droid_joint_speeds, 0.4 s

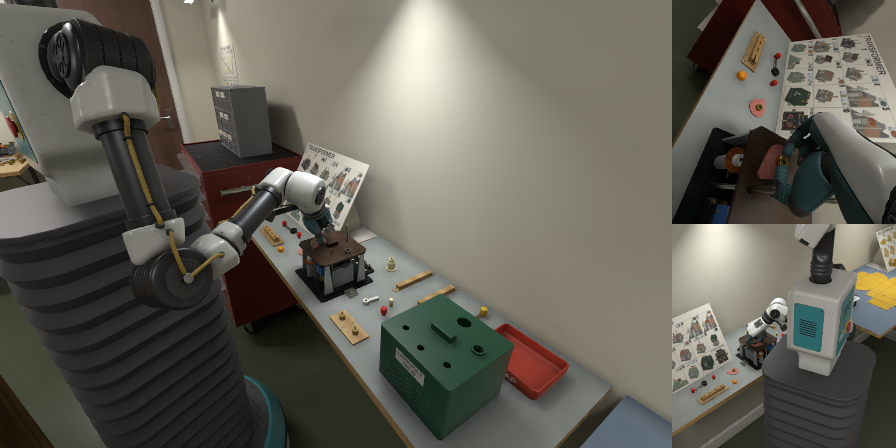R joints -14 22 124 36 -69 -46, 372 -255 905, 24 -18 -96, 60 80 0, 4, tips 18 33 106, 18 59 108, 7 45 63, -10 43 56, -22 41 51. Torso joints 455. Base. Camera -180 -775 1333, 69 57 -44, 63 -78 -3

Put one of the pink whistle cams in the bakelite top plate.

[0.03, 0.04, 0.05, 0.01, -0.04, 0.11, 0.88, -0.002, -0.007, 0.001, -0.003, 0.013, 0.000, 0.000, -0.003, 0.010, 0.001, -0.001, 0.004, -0.001, -0.001, 0.003, 0.000, 0.000, 0.000, 0.000]
